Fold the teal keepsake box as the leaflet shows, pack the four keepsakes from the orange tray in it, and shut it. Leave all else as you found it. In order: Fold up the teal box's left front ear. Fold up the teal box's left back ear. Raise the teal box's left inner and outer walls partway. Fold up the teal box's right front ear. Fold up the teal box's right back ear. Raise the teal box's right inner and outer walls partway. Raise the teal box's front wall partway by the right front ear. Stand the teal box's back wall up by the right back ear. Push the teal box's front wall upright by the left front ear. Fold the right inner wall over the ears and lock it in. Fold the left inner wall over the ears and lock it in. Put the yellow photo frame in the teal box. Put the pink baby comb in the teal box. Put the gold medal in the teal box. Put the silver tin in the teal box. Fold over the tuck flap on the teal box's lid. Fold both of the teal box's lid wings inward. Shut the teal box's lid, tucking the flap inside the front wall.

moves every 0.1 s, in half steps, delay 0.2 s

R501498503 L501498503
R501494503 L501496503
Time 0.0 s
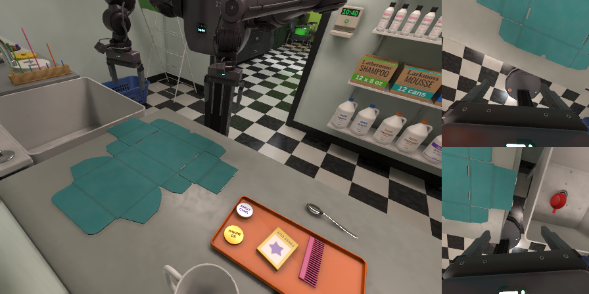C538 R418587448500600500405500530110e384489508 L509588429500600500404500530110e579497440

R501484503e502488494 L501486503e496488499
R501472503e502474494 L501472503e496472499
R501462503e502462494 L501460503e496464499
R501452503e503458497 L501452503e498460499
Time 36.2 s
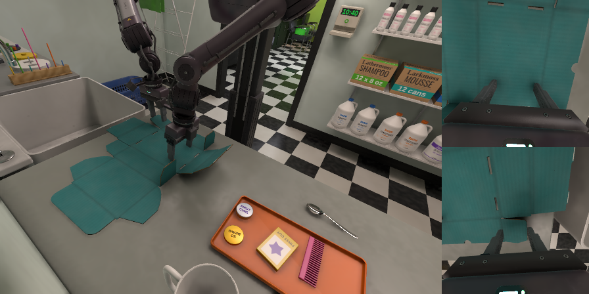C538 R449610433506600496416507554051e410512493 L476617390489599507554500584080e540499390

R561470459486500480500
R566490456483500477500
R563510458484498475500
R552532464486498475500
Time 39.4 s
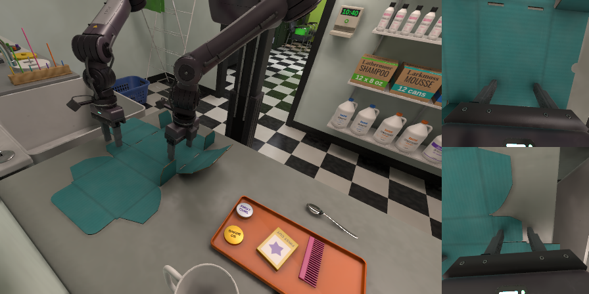C538 R419617394502599486416509553050e425513469 L476617390488599508554500584080e540499390

R520502486
R514500490
R509494493
R509484493
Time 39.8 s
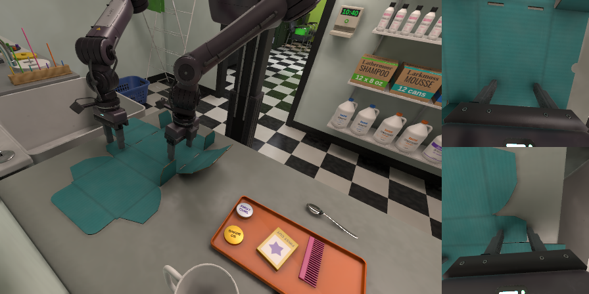C538 R421617393500599486416508554051e427514467 L476617390488599507554500584080e540499390

R512478492
R514472490
R519466488
R529460481
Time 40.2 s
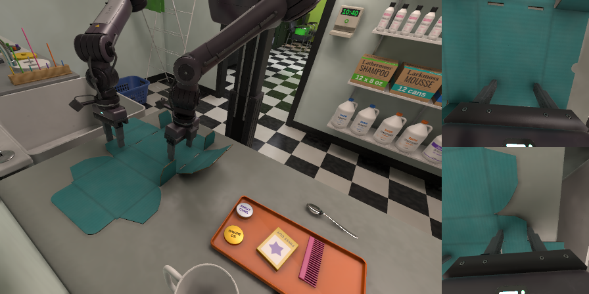C538 R421614393500599486416508554051e425512468 L476617390489599507554500584080e540499390

R537458476
R551462466492498488500e498482493
R560470461486496480500e496490500
R565490458485496477500
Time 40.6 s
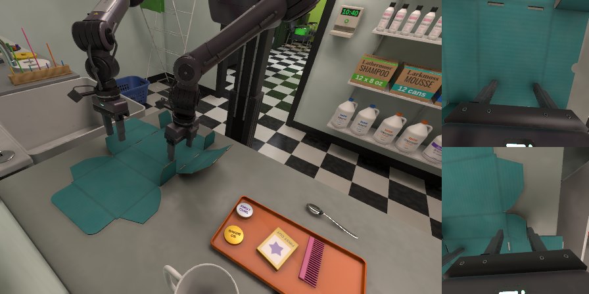C538 R426604390501599486416509554051e424507467 L476617390489599507554500584080e540499390

R562512460486496475500
R555532463485496477500
R540544473486498480500
R532540478486498480500
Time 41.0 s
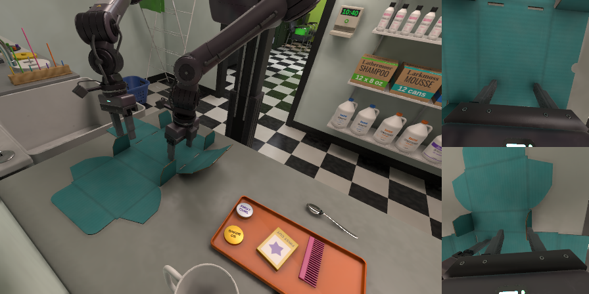C538 R439601381517596476417527549050e426510466 L476617390488599508554500584080e540499390

R520536486489498485500
R514528492493500491500
R508518497
R503510499
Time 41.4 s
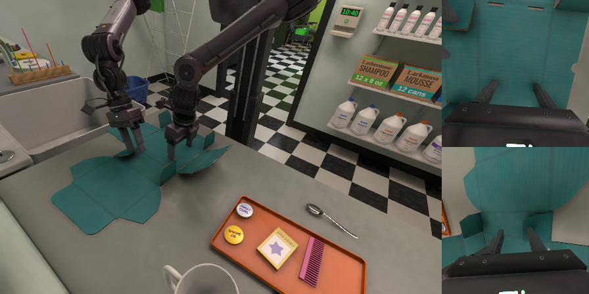C538 R445610377529590469421541545050e430516466 L476617390488599508554500584080e541499390

hold
hold
R481464512503500497510
R459428529506500496500
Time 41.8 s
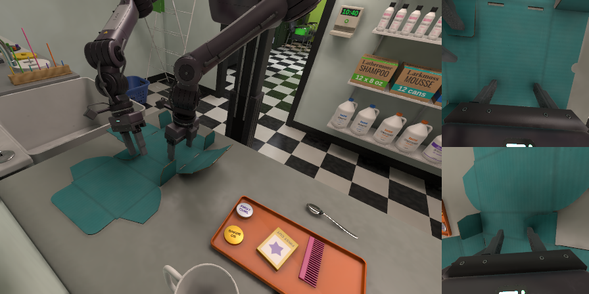C538 R446612377530590468421542545050e430517466 L476617390488599508554500584080e540499390

R445424548506500496500
R446442563506498496500e443466555
R447464576506500496500e446474563
R451484589507500494500
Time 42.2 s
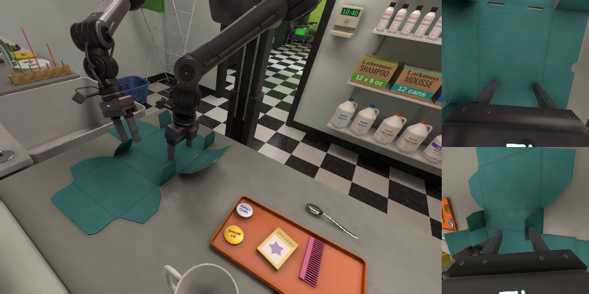C538 R437599385532590471422542547060e417510476 L476617390488599508554500584080e540499390

R452494593507500494500
R451496595506500496500
R454496594505500498500
R453500589
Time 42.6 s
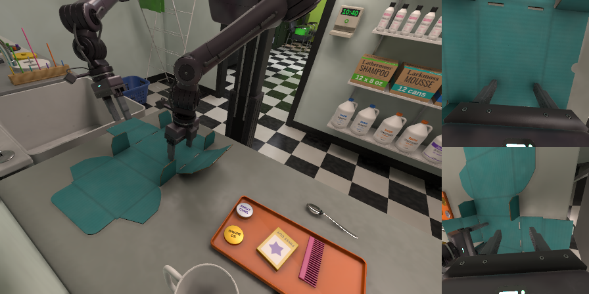C538 R426595405535590475424543549060e408507494 L476617390488599507554500584080e540499390

R457520580
R464546568
R478576536e504516506
R491592507
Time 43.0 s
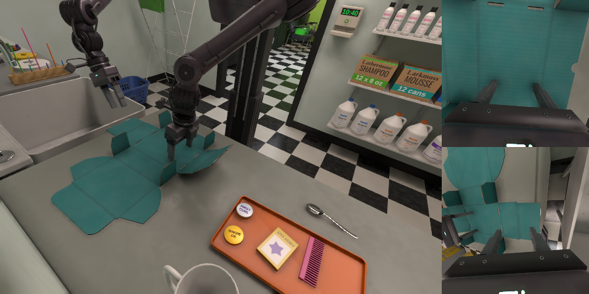C538 R416597424535590476424543549060e404507508 L476617390488599507554500584080e540499390

R503572493
R511546489
R515532489500500500500
R514528490
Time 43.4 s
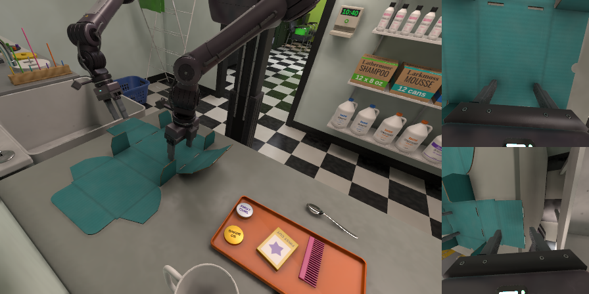C538 R414614426536590477424543549060e407513503 L476617390488599507554500584080e540499390

R517518489
R518506487
R511496489
R507492494
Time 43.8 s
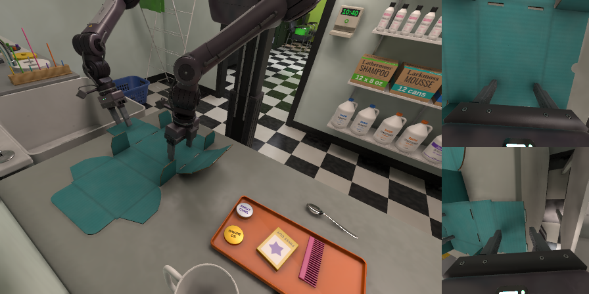C538 R418618424536590477424543549060e409515501 L476617390488599507554500584080e540499390

R504484495
R506474496
R509460493
R512448490
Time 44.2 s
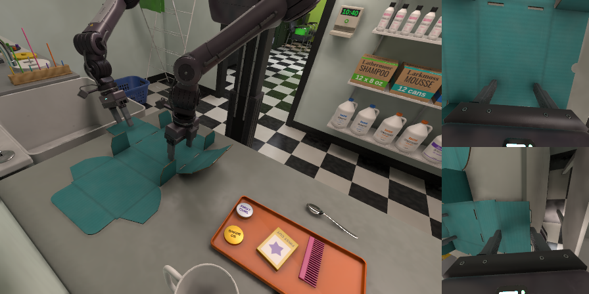C538 R419616423536590477424543549060e408514502 L476617390489599507554500584080e540499390

R518434487499500497500
R522424483498500495500
R527428478495500492500e490476509
R535438475492498488500e493482506
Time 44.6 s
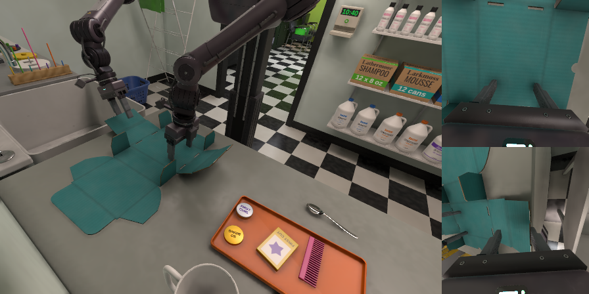C538 R421603422536590476425544549060e406509505 L476617390488599507554500584080e540499390

R546454470e498492489
R552468464503500499500
R558480460504500506500
R558486460505500508500
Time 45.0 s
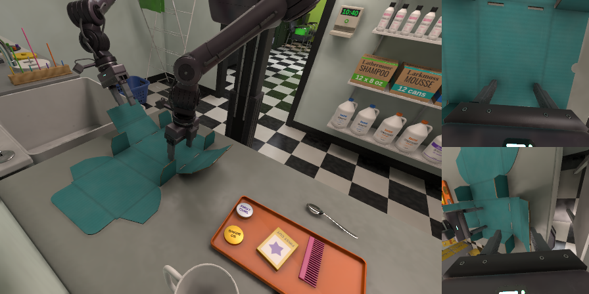C538 R430591416541587473427549547060e405506504 L476617390489599507554500584080e540499390

R557492462507500509500
R552498464505500508500
R532502478
hold
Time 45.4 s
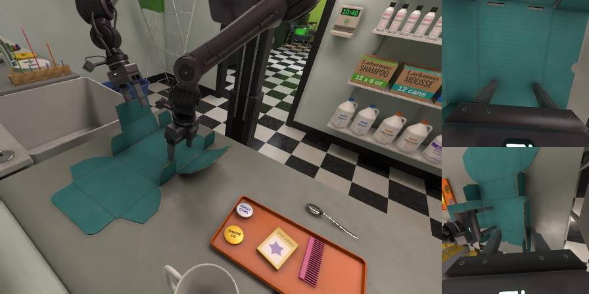C538 R442588408535591477424542549060e408508493 L476617390488599507554500584080e540499390

R501500498
hold
hold
hold
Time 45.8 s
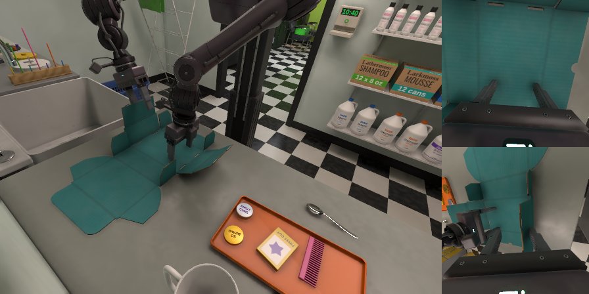C538 R445588406534591477423541549060e408508492 L476617390488599507554500584080e540499390

hold
R503502499
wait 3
R492462503
R488426510502500501500
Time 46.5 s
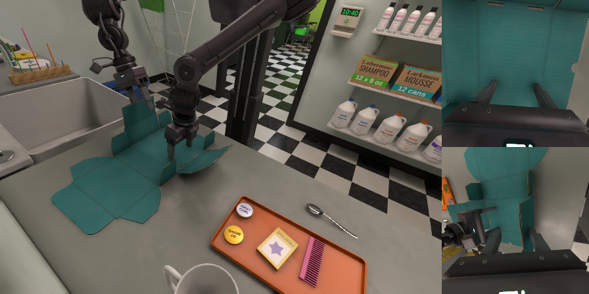C538 R445588406534591477423541549060e408508493 L476617390488599507554500584080e540499390

R498426527503500508500e483462521
R516452549505502515500e485468522
R530490563506502519500
R540520569507502522460
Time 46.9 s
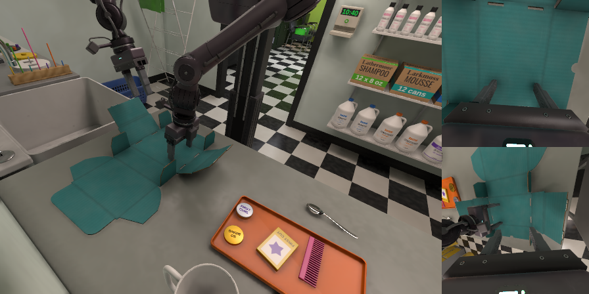C538 R445574413529593479421536551060e405501497 L476617390488599507554500584080e540499390

R546534571506502524460
R548536570506500524460
R548534570507500522460e506506483
R547536569507502522460e509506471
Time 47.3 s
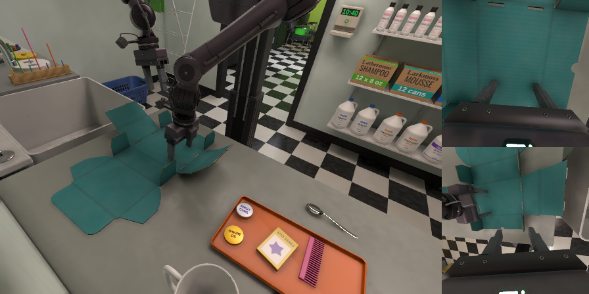C538 R455580429512598483417519553041e405503500 L476617390488599507554500584080e540499390

R534552556509502523500
R526570540507500520500
R513584516504500512500
R500592500
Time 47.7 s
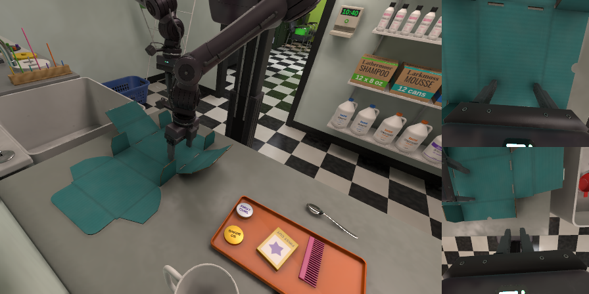C538 R463591442495599487416503554004e408508493 L476617390488599508554500584080e540499390

R494594493e515532501
R495586492500500500500
R498552495
R499518497
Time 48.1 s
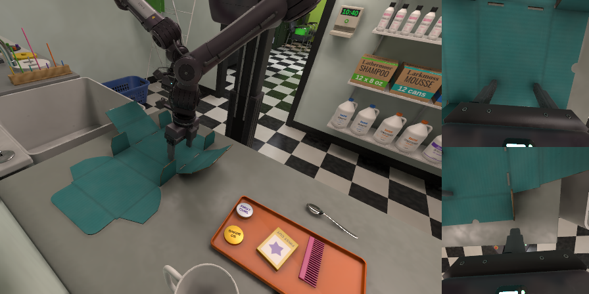C538 R463611441493599488416500554000e412516492 L476617390488599507554500584080e540499390

hold
hold
R493498489
R486496482
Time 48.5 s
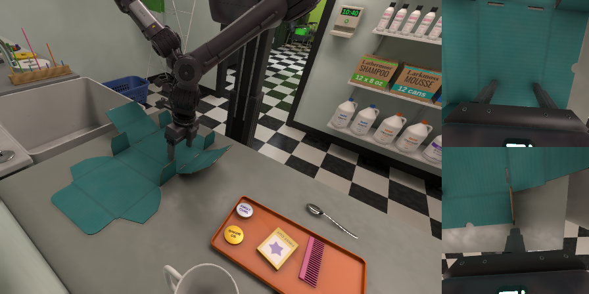C538 R462614441493599488416500554000e412517492 L476617390488599508554500584080e540499390

R489492485
R495490492502500501500
R496486494503500499500
R495482492503500499500
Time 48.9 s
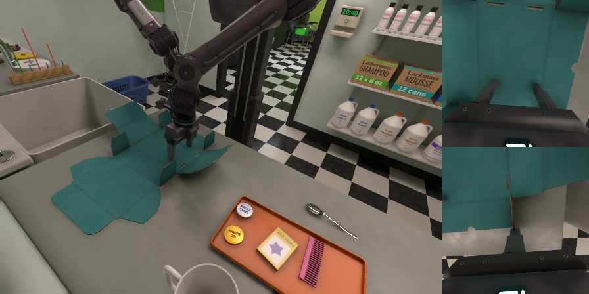C538 R461612439493599489416500554000e412516491 L476617390488599507554500584080e540499390

R492478486504500500500
R490474481505500498500
R486472475506500496500
R483474472506500496500
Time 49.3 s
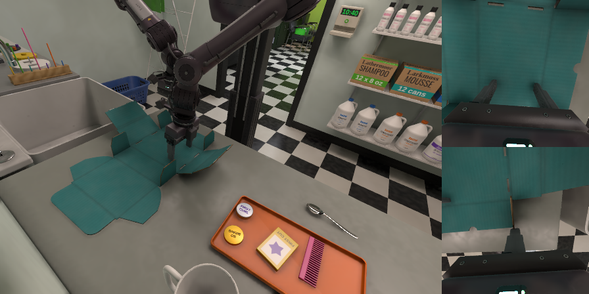C538 R460607437495600492416500554000e412514490 L476617390488599507554500584080e540499390

R482478469505500498500 L505528504
R480482469505502498500
R479484466506502496500
R477490464506500496500e504484478
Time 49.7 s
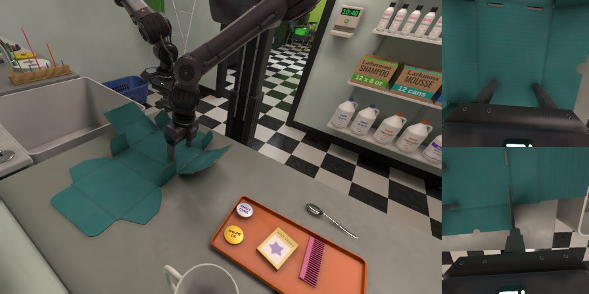C538 R457602433498600498416500554000e412511487 L475617389488599507553500585080e540499390

R476494461505500498500e506480472
R474498460505500498500e507476471
R474504460e508482473
R476510463e510492480
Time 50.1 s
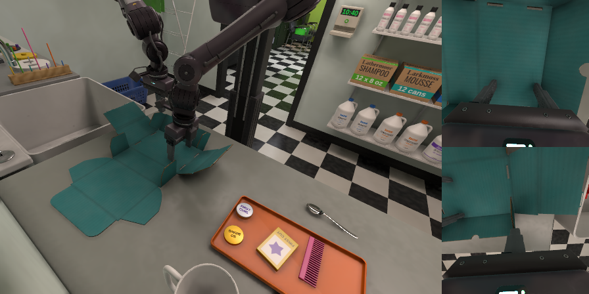C538 R452599425502600503416500554000e413507481 L475617389488599507553500585080e540499390

R484510479
hold
hold
hold
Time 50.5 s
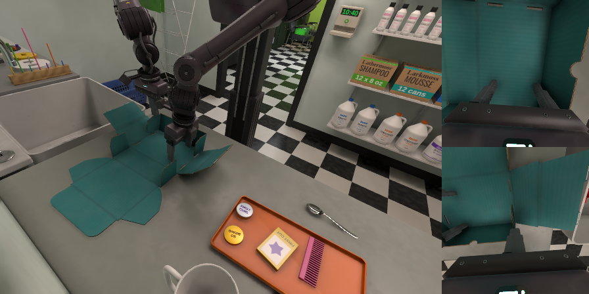C538 R449600420502600503416500554000e415505478 L475617389488599507553500585080e540499390

R492470488494500504500
R480440473489500507500e489454496
R466450449488500508500e498454482
R452482428488500508500e513480473
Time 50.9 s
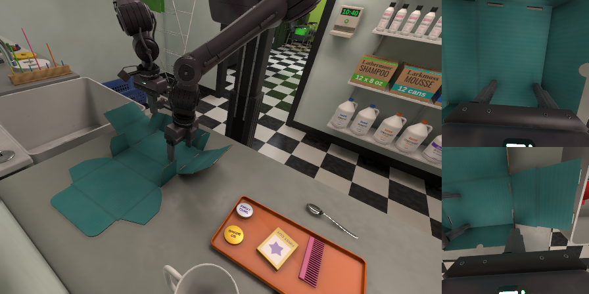C538 R447593418499600498416500554000e413501478 L475617389488599507553500585080e540499390

R448498416488500508500e517490472
R447500416488500508500e520492469
R447500416486500508500e525508467
R447502416486500508500e531512465
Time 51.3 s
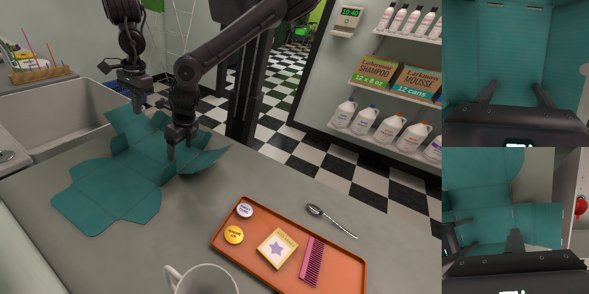C538 R436591400493599489416500554000e416497472 L475617389488599507553500585080e541499389

R446508417492500505500e540506455
R449514421494500504500
R460540436
R475570458
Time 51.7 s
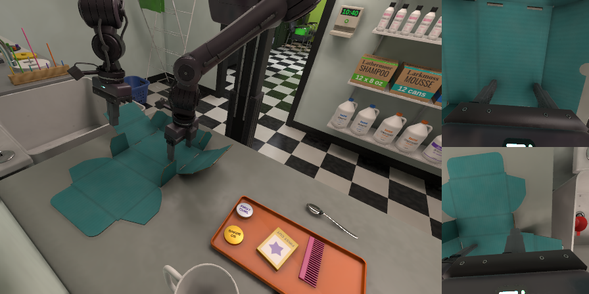C538 R424592382489598483416500554000e425499463 L475617389488599507553500585080e541499389

R487568478
R495552492e561530470
R497546497e561528474
R496548499500502500500e576536475
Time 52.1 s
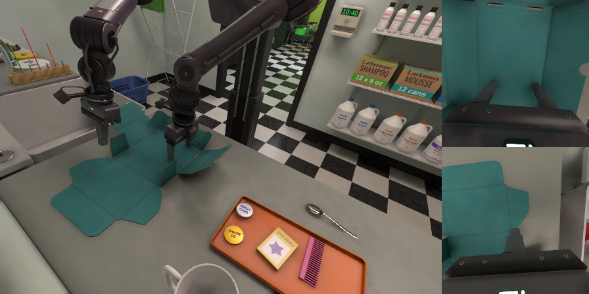C538 R420605376489598483416500554000e439507455 L475617389488599507553500585080e541499390

R499536497500500500500
hold
hold
R499502504
